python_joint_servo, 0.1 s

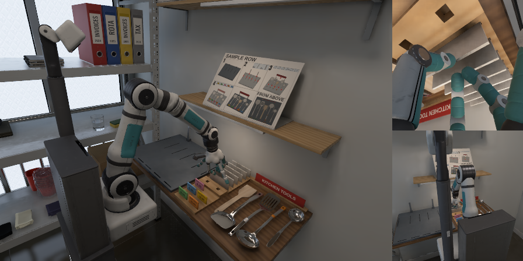R joints 6 11 119 -6 35 -1, 563 -71 73, 26 -9 -96, 97 0 26, 14, tips 0 -18 144, 109 -35 132, 8 11 145, -8 11 145, -112 -36 130. Torso joints 609. Base. Camera -200 -707 748, 62 67 -41, 75 -66 6
arm.servo_j([0.113, 0.184, 2.073, -0.101, 0.615, -0.024])
arm.gripper.move(0.014)
arm.move_thumb(0.000, -0.018, 0.144)
arm.move_index(0.109, -0.035, 0.132)
arm.move_middle(0.008, 0.011, 0.145)
arm.move_ring(-0.008, 0.011, 0.145)
arm.move_little(-0.112, -0.036, 0.130)
torso.move(0.609)
base.move(0.000, 0.000, 0.000)

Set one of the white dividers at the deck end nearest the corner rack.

arm.gripper.move(0.018)
arm.move_thumb(0.000, -0.018, 0.147)
arm.move_index(0.113, -0.037, 0.129)
arm.move_middle(0.010, 0.013, 0.147)
arm.move_ring(-0.009, 0.014, 0.147)
arm.move_little(-0.113, -0.036, 0.129)
